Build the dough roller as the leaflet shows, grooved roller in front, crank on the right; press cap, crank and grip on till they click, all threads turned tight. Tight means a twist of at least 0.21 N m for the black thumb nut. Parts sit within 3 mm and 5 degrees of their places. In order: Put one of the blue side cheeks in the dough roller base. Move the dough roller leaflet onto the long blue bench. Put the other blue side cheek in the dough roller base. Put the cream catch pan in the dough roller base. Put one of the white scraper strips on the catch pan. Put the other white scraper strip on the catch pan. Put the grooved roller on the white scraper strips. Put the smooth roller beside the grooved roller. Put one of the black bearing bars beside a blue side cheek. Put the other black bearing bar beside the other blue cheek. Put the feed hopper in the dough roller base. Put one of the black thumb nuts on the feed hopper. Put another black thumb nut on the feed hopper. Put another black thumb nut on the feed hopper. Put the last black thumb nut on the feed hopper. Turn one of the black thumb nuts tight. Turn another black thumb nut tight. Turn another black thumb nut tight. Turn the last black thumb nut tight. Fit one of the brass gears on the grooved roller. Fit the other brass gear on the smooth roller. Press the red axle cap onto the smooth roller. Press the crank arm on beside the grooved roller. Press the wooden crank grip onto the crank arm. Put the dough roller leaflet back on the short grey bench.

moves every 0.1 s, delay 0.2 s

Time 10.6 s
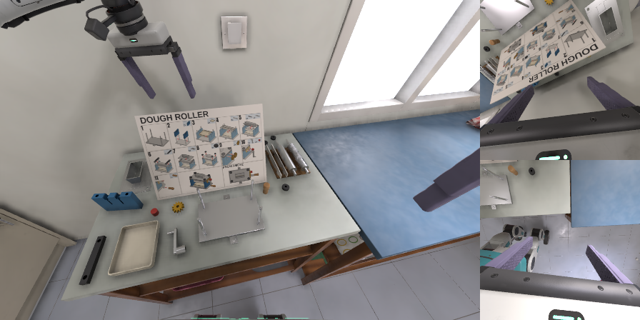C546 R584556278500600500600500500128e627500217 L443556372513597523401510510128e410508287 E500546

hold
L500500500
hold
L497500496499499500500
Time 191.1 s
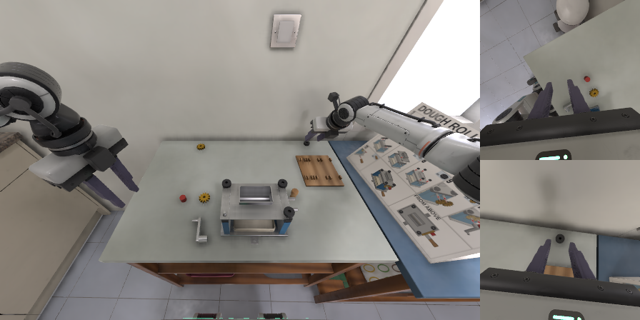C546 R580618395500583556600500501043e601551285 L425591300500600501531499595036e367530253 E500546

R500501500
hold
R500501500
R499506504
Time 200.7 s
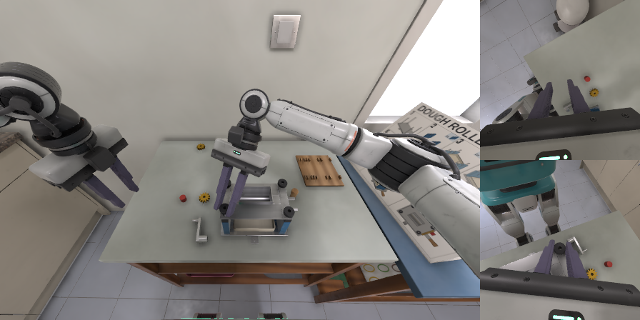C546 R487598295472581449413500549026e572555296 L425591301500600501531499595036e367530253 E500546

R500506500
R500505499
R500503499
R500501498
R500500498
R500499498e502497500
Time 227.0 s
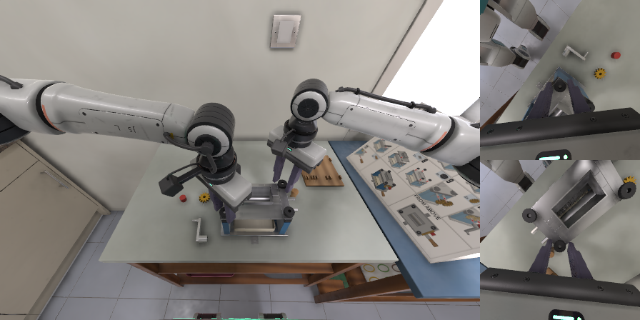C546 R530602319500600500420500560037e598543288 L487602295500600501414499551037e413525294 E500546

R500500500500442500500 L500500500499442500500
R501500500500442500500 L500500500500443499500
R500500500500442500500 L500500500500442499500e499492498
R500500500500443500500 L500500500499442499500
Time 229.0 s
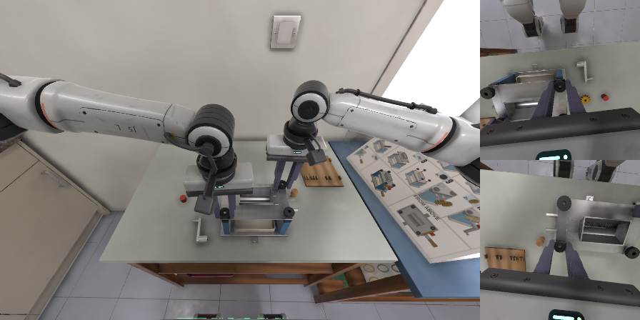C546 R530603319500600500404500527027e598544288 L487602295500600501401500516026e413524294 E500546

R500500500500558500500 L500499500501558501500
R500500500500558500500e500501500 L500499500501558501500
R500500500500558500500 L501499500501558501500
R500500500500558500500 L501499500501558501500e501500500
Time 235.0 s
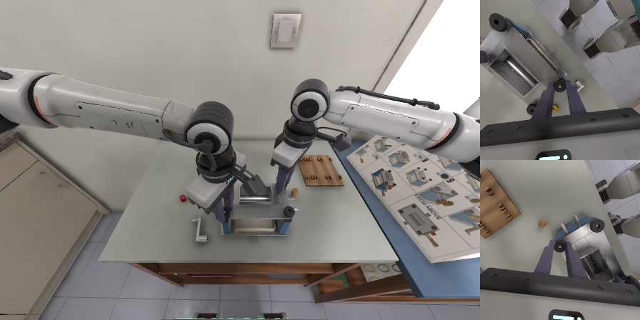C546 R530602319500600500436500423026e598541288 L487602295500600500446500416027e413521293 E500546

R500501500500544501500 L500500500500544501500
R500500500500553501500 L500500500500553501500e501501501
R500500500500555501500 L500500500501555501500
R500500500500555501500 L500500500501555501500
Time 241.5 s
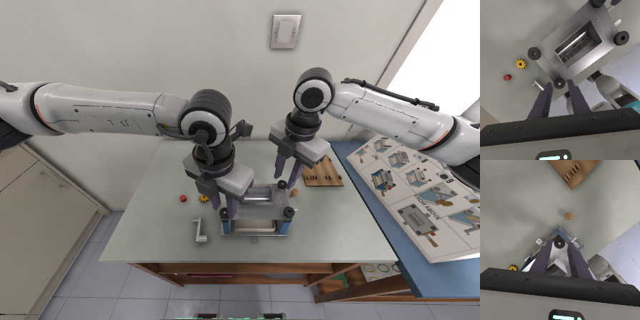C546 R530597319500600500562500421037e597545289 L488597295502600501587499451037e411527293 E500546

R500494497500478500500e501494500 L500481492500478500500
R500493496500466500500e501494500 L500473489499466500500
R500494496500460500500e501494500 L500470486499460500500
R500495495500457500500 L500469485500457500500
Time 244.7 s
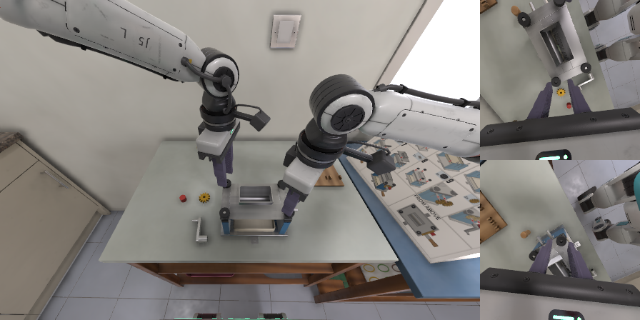C546 R530594296500600500447500415037e603539285 L487592317500600499485499401037e432488281 E500546

L500506502
hold
R500499500500500500500
R500500500 L500499500500500500500
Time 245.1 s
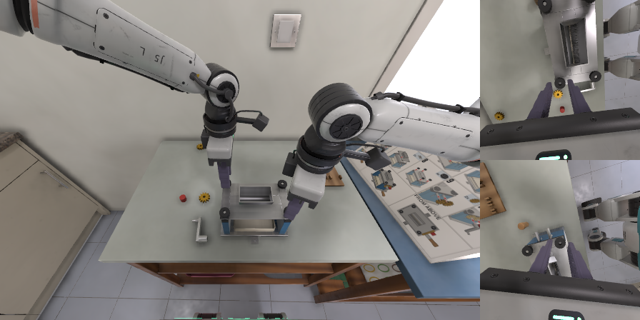C546 R530595296500600500459500409037e603540285 L487596318500600499497499400037e434490283 E500546

L500500500
R500503500 L500502500501500499500
R500506500 L500505500
R500509500 L499508500501500500500
R500512500 L500511500
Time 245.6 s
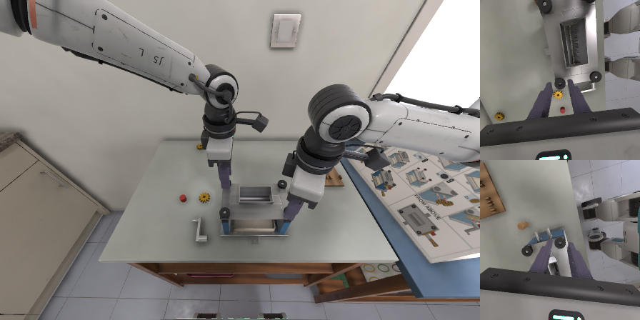C546 R530597296500600500459500409037e603541285 L487597318501600500497500400037e434490283 E500546

R501511500 L500510500
R501508500 L500507500
R500504500
R500501500500500500463 L500501500500500500463
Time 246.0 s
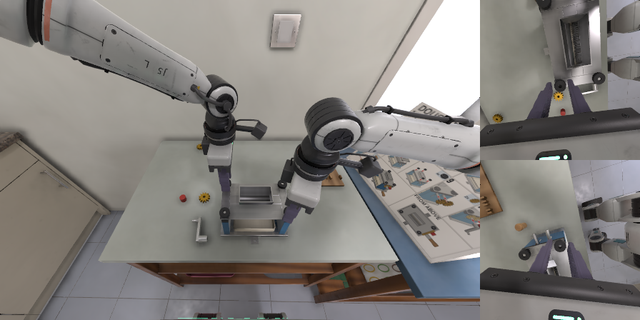C546 R530601296500600500459500409037e604543285 L487601318501600500498500400037e435491284 E500546

L500500500
hold
hold
hold
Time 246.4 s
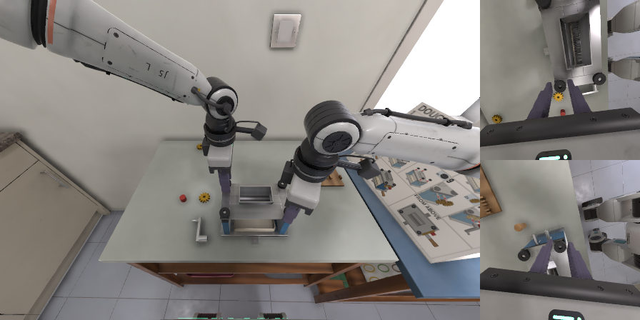C546 R530601296500600500459500409026e604543285 L487601318501600500498500400027e435491284 E500546

hold
R500500500500504500500 L500500500500504500500
R500500500500525500500 L500500500500525500500e490509506
R500500500500547500500 L500500500500547501500e481518511
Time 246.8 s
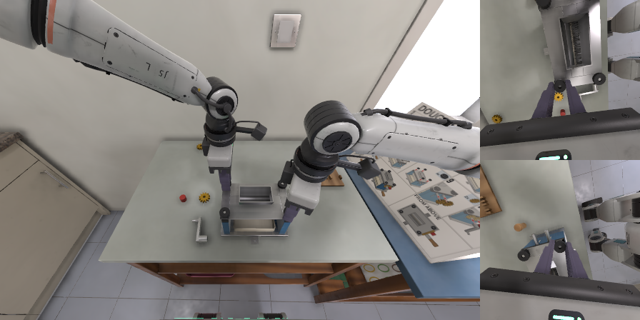C546 R530601296500600500457500410026e604543285 L487601318500600500495500400026e435491284 E500546

R500500500500556500500 L500500500500556501500
R500500500500558500500 L500500500500557500500
R500499501500558500500 L500500500500557500500
R500499501500558500500e501497500 L500500500500558501500
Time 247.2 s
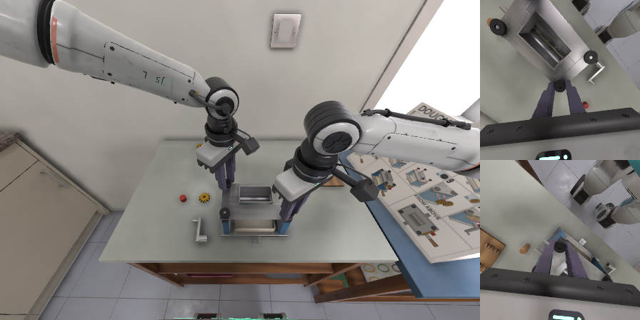C546 R530602296500600500405500468026e603544285 L487601318500600500425500434026e428499288 E500546

R500499501500558500500 L500499500501558501500
R500499501501558500500 L500499500500558501500
R500499501501558500500 L500499500500558501500
R501499501500558500500 L500499500500558501500e495509503
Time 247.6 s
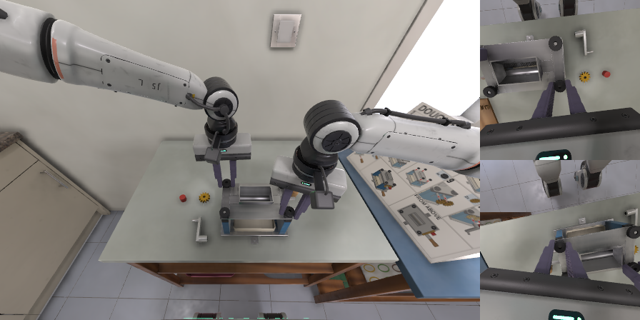C546 R530601296500600500415500553026e603544285 L487601318500600501401499517026e423505290 E500546

R501499500500558500500 L500499500500558501500
R501499500500558499500 L500499500501558501500
R501499500500558499500 L500499501501558502500
R501499500500558500500e500497500 L500499501501558502500e498506502
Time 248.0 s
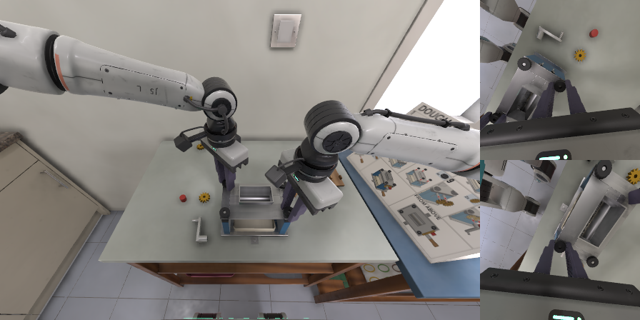C546 R530601296500600500488500599026e603545285 L487601318501600501451499587026e420510292 E500546

R501499500500558500500 L500499501501558501500
R501499500500558499500 L500499501501558501500
R501499500500558499500 L500499501502558501500
R501499500500558500500 L500499501502558501500e497506501
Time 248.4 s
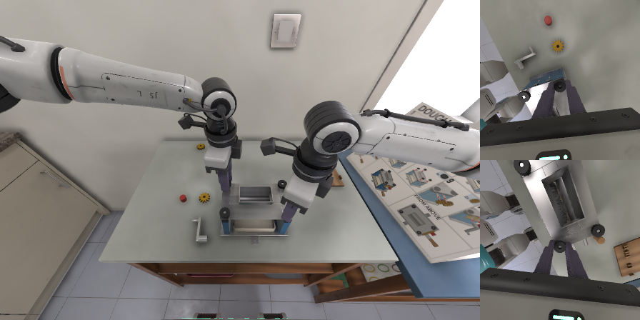C546 R530602296500600500570500572026e603545285 L487601318500600501537499593026e419515293 E500546

R501499500500558499500 L500499501501558500500
R500499500500558499500 L500499501501558500500
R500499499500558500500e500498500 L500499501501558500500e499505501
R500499499500558500500 L500499500501558500500
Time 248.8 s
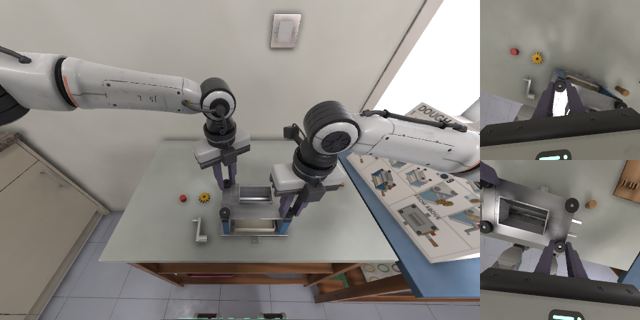C546 R530602296500600500600500490026e603546285 L487601318501600501596499529026e417519294 E500546

R500499499500558500500 L500499500501558500500
R500499500500554500500 L500499500501554501500
R500499500500534500500 L500499500501533500500
L500499500501511500500
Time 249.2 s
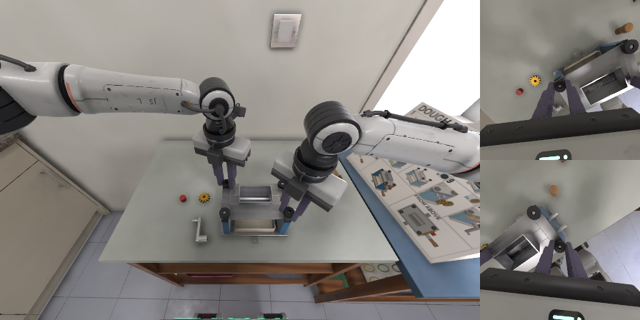C546 R530602296500600500557500418026e603546284 L487601318501600500584499446026e416522294 E500546

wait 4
R499498500 L500498500
hold
hold
R499498500500500500511 L500498500500500500511
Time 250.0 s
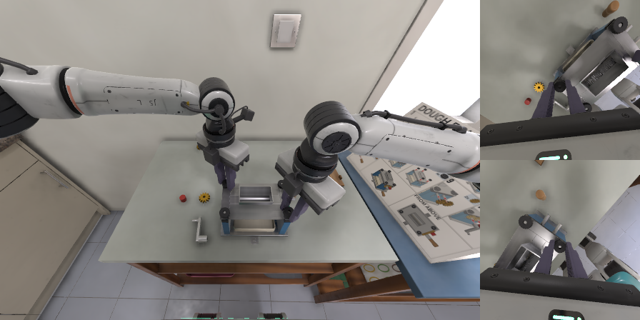C546 R530602296500600500548500413026e603546284 L487601318501600501578499438026e416522294 E500546

hold
hold
hold
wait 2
R501500499500487500500 L500501500500487500500e501494499
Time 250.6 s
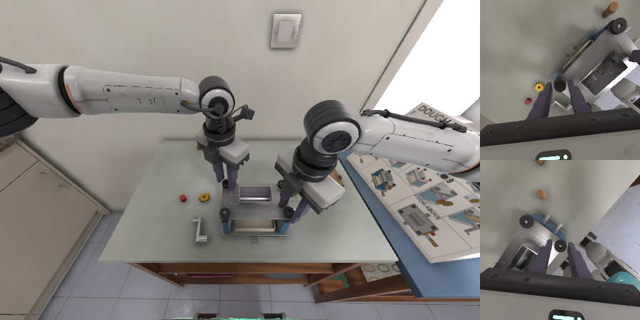C546 R530601296500600500548500413037e603546285 L487601319501600501578499438037e416522294 E500546

R501500499500463500500 L500500500500463500500
R500500500500447500500 L500499499500447500500
R500500500499443500500e498497501 L500500500500443499500
R500500500500442499500 L500501500500442499500
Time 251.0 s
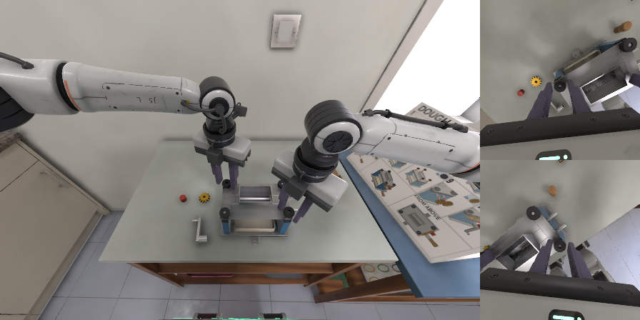C546 R530601296500600500584500445037e603546285 L487601318501600502598500482037e417519294 E500546

R500500500500442500500 L500500500499442499500
R500500500500442500500 L500500500499442499500e503491498
R500500500500442500500 L500500500500442499500
R500500500500442500500e501495500 L500500500500442499500
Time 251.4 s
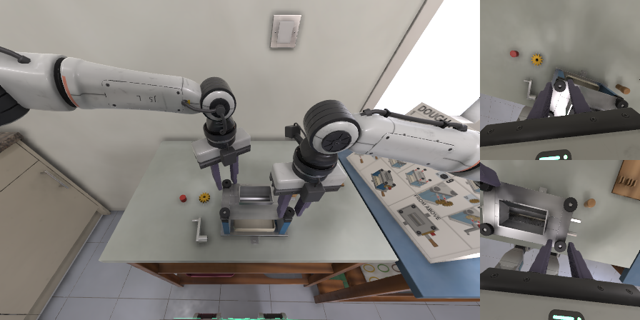C546 R530601296500600500595500531037e603545285 L487601318501600502576498565037e418516293 E500546

R500500500500442500500 L500500500500442499500
R501500500500442500500 L499500500500442499500
R500501500500442500500 L500499500500442499500e505489497
R500500500500442500500 L500500500500442499500
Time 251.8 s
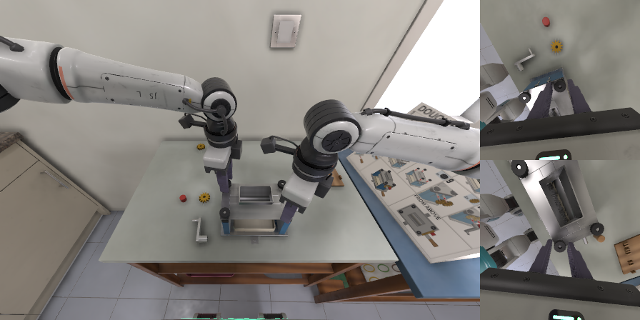C546 R530601296500600500536500593037e603544285 L487601319500600502497498600037e419513292 E500546

R500500500500442500500 L500500500500442499500
R500500500500442500500 L500500500500442499500
R500500500501442500500 L500500500500442499500e508487497
R500500500501442500500 L500500500499442499500
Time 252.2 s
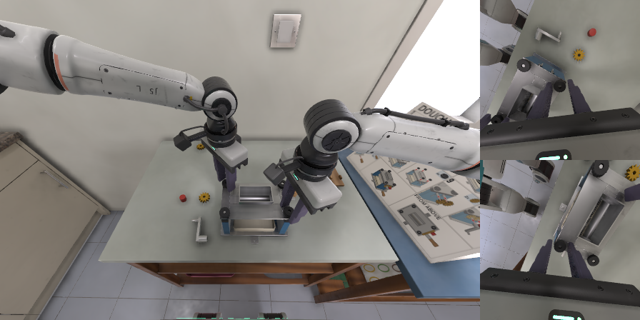C546 R530601296500600499450501586037e603544285 L487601318500600502420499560037e421508291 E500546

R500500500500443500500 L500500500499442499500
R500500500500443500500e500496500 L500500500500443500500
R500500500500442500500 L500500500500443500500
R500500500500442500500 L501500499500442499500e510485494
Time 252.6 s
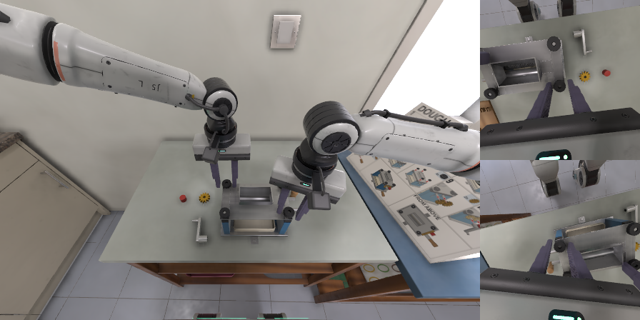C546 R530601296500600500401500516037e603544285 L487601318499600501403500476037e425503290 E500546

R500500500500442500500 L500500500500442499500
R500500500500442500500 L500499500500442499500
R500500500500442500500 L500499500500442499500
R500500500500455500500 L500500500499456500500
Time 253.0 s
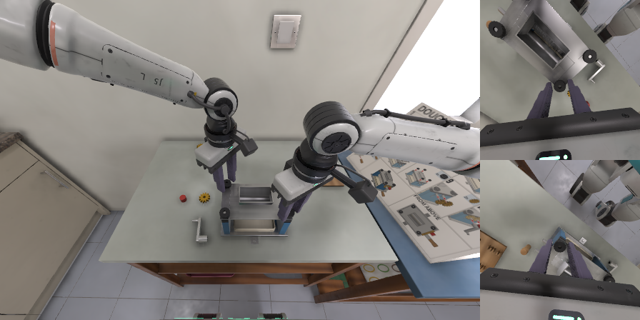C546 R530602296500600500426500433037e603544285 L487601318500600501458501409037e429497287 E500546

R500500500499479500500 L500500500499479500500
R500500500499495500463 L500500500500495500463
R500500500500500500500
R500500500
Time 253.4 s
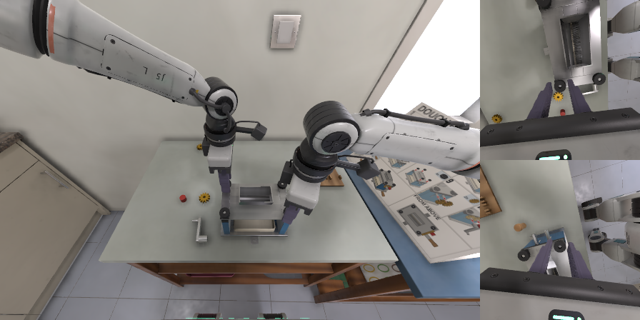C546 R530602296500600499460500409037e603544285 L487601318500600500498500400037e432494285 E500546

hold
hold
hold
R500500500500513500500 L500500500500513500500
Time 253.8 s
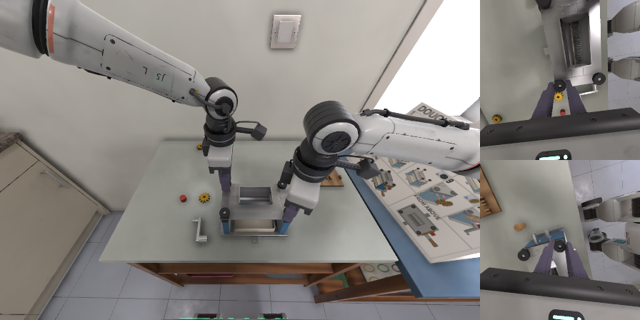C546 R530602296500600500459500409027e603544285 L487601318500600500498500400027e432494286 E500546

R500500500500537500500 L500500500500537500500
R500500500500553500500e500498500 L500500500500553501500
R500500500500557500500 L500500500500557501500
R500500500500558500500 L500500500500558501500
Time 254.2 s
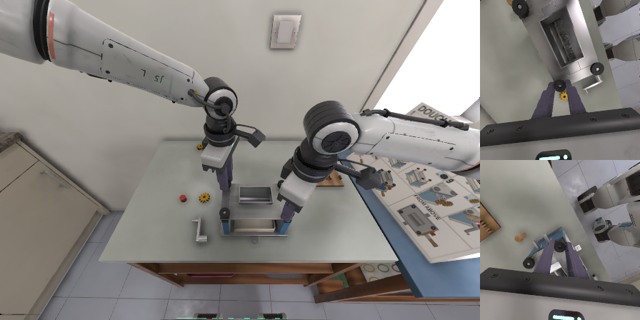C546 R530602296500600500421500438027e603544285 L487601318500600500451500413026e429498287 E500546

R500500500500558500500 L500500500500558501500e492511505
R500500500500558500500 L500500500500558501500
R500500500500558500500 L500500500500558501500
R500500500500558500500 L500500500501558501500
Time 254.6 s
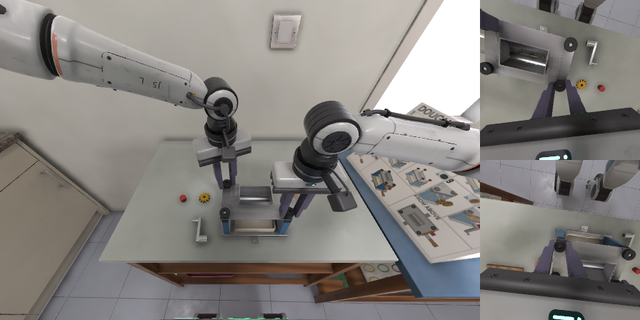C546 R530602296500600500403500522027e604544285 L487601318500600501401500483026e424504290 E500546

R500500500500558500500e500498500 L500500500501558501500
R500500500500558499500 L500500500501558502500
R500500500500558499500 L500500500501558502500e497508502
R500500500500558500500 L500500500501558502500
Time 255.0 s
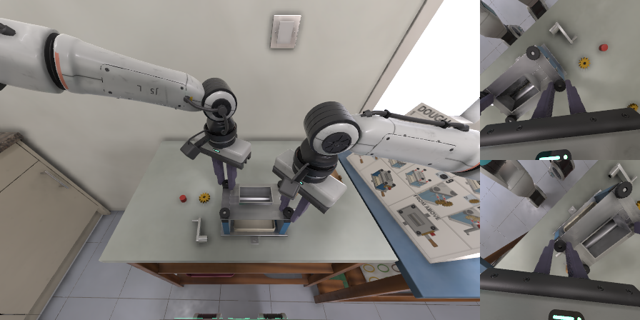C546 R530602296500600500456500590027e603544285 L487601318500600501425499566026e421509292 E500546

R500500500500558500500 L500500500501558501500
R500500500500558500500e499498501 L500500500501558501500e496508502
R500500500500558500500 L500500500501558501500
R500499500500558500500 L500500500501558501500
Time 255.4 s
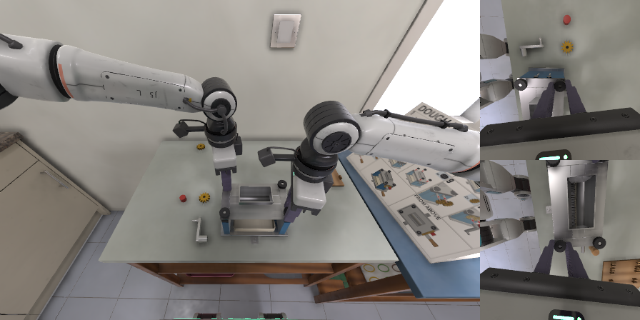C546 R530602296500600500542500591027e603545285 L487601318500600502505498600026e419513293 E500546

R500499500500558500500 L500500500501558501500e496506501
R500499500500558500500 L500500500501558500500
R500499500500558500500 L500500500500558501500
R500499500500558500500 L500500500500558501500
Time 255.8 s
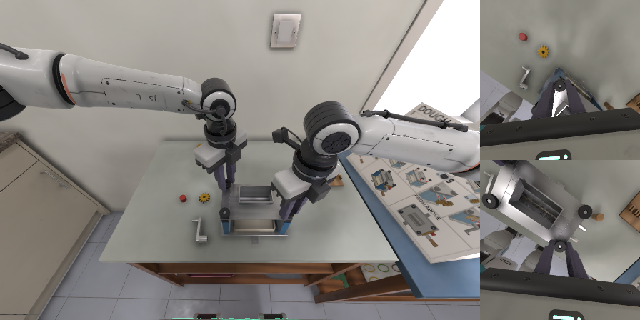C546 R530602296500600500597500524027e603545285 L487601318501600502581498559026e417517293 E500546

R500499500500558500500e500498501 L500500500500558500500e498506501
R500499500500558500500 L500500500501558501500
R500499500500559500500 L500499500501558501500
R500499500500545500500 L500499500500544501500
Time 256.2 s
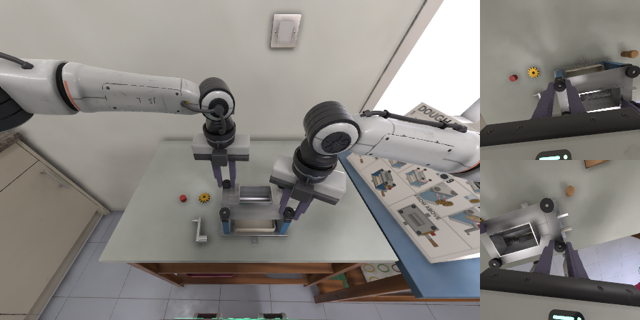C546 R530602296500600500579500439027e603545285 L487601318501600501597499474026e416520294 E500546

R500499500500521500500 L500499500500521501500
hold
hold
R500499500500500500510 L500499500501500500511
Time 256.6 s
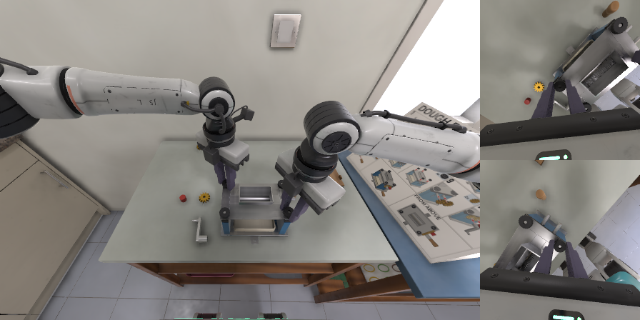C546 R530602296500600500548500412027e603546285 L487601318501600500578499438026e416522294 E500546

hold
hold
hold
hold
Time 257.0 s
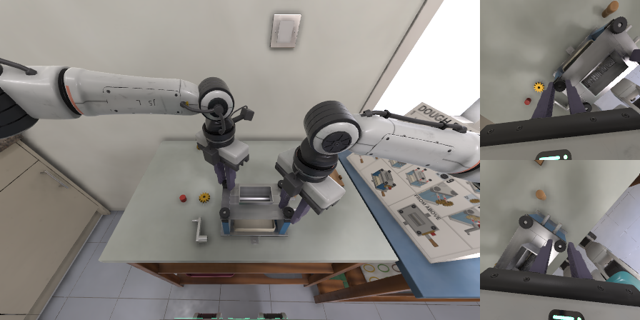C546 R530601296500600500548500412037e603546285 L487601318502600501578499438030e416522294 E500546

hold
R500500500500496500500 L500501500500496500500
R500500500500475500500 L500501500500475500500e501494499
R500500500500453500500 L500500500499453500500
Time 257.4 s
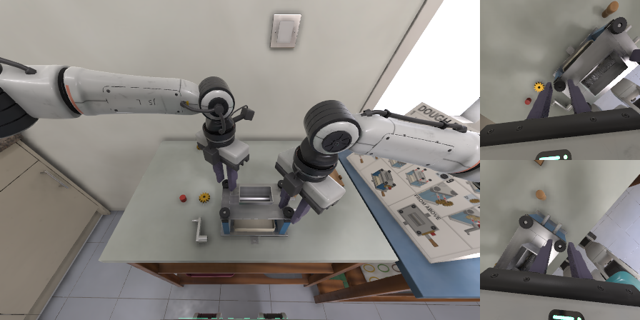C546 R530601296500600500550500414037e603546285 L487601318502600501580500440037e416522294 E500546

R500500499500444500500 L500500500499444499500
R500501500500442500500e500498500 L500500500500442499500
R500501500500442500500 L500500500500442499500
R500500500500442500500 L500500500500442499500e503489498
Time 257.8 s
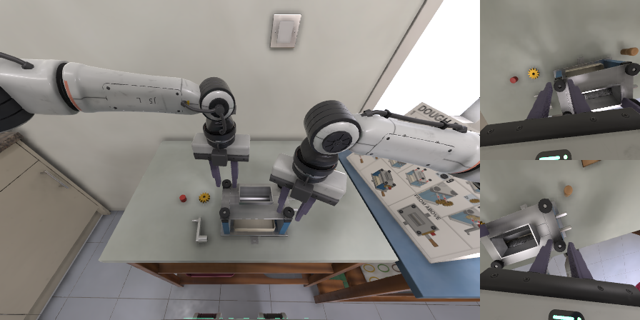C546 R530602296500600500597500476037e603545285 L487601318501600502599499515037e417519294 E500546

R500500500500442500500 L500500500500442499500
R500500500500442499500 L500500500499442499500
R500500500500442499500 L500500500499442499500
R500500500500442500500e500497500 L500500500500442499500
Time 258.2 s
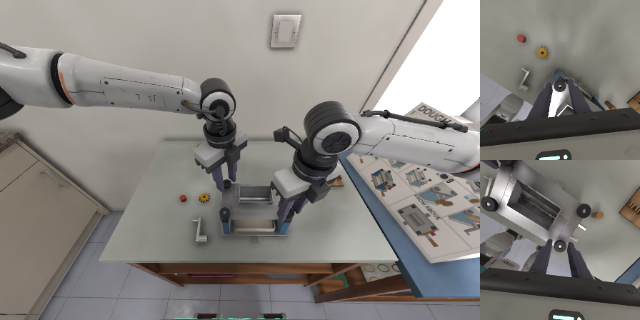C546 R530602296500600500580500560037e603545285 L487601318501600502550498586037e418515293 E500546

R500500500500442500500 L500500500500442500500
R500500500500442500500 L500500500500442499500e506488497
R500500500500442500500 L500500500500442499500
R500499500500442500500 L500500500500443499500
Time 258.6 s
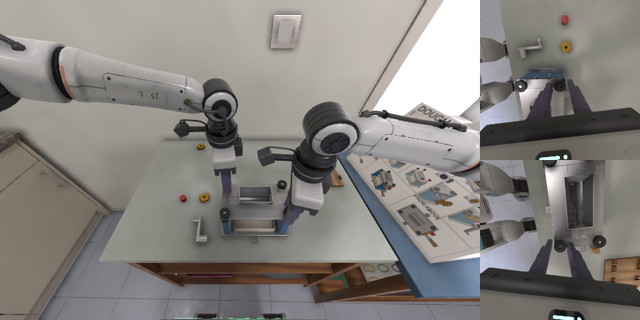C546 R530602296500600500503500600037e603545285 L487601318500600502464498593037e420511292 E500546

R500500500500442500500e500498500 L500500500500443499500
R500500500500443500500 L500500500500442499500
R500500500500443500500 L500500500500442499500e508487496
R500500500500442500500 L500500500500442499500
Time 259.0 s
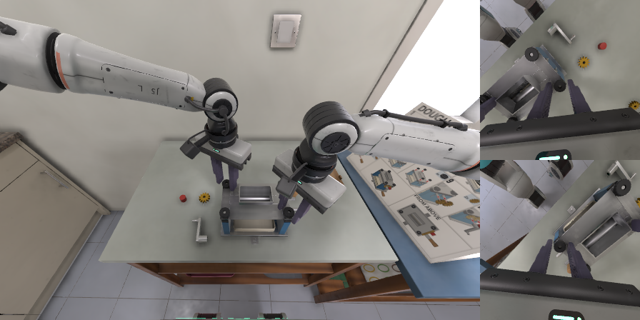C546 R530602296500600500424500565037e603544285 L487601318499600502405499531037e422507291 E500546

R500500500500442500500 L500500500499442499500
R500500500500442500500e500497500 L500500500499442499500
R500500500500442500500 L500500500500442500500
R500500500500442500500 L500500499500442500500
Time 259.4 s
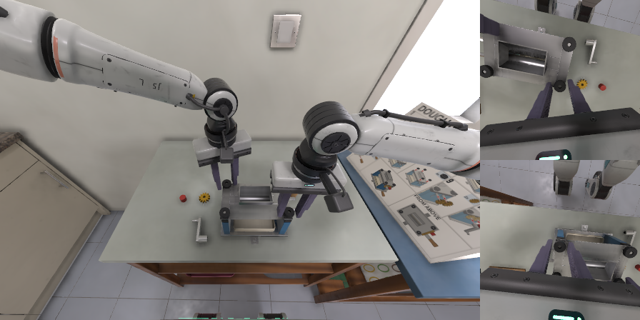C546 R530602296501600500402501482037e603544285 L487601318500600500416500445037e426501289 E500546

R500500500500442500500 L500500499500442499500e512484492
R500500500499446500500 L500500500500447499500
R500500500499467500500 L500499500500467500500
R500500500500489501463 L500500501500489500463
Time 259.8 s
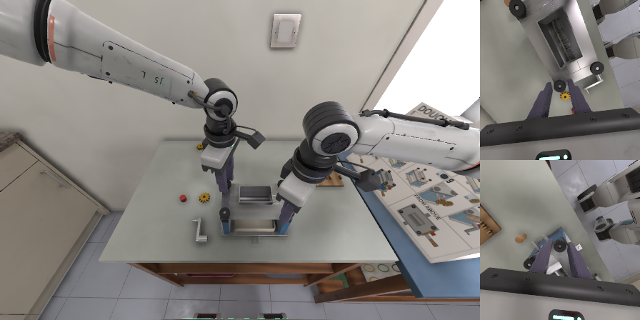C546 R530602296501600500450500413037e603544285 L487601318501600501488501401037e431495286 E500546

hold
R500500500500500500500 L500500500
hold
hold
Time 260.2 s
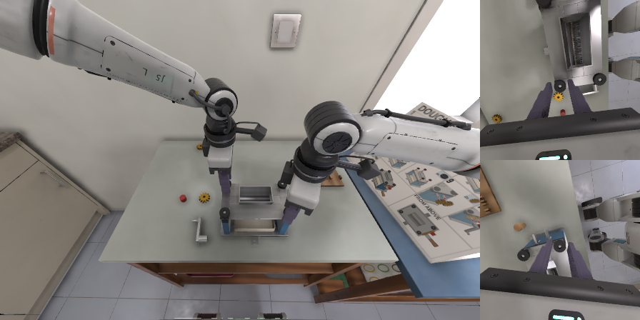C546 R530602296500600500459500409033e604544285 L487601318500600501498501400027e432494286 E500546

hold
R500500500500504500500 L500500500500504500500
R500500500500525500500 L500500500500525500500
R500500500500547500500e500498500 L500500500500547501500
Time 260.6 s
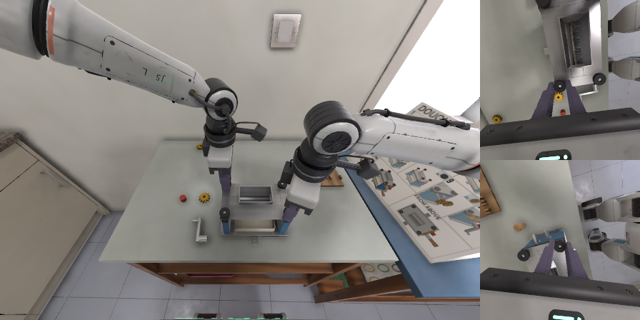C546 R530602296500600500457500410026e604544285 L487601318500600501495501400026e431494286 E500546

R500500500500556500500 L500500500500556501500
R500500500500558500500 L500500500500557501500
R500500500500558499500 L500500500500558501500
R500500500500558500500 L500500500500558501500
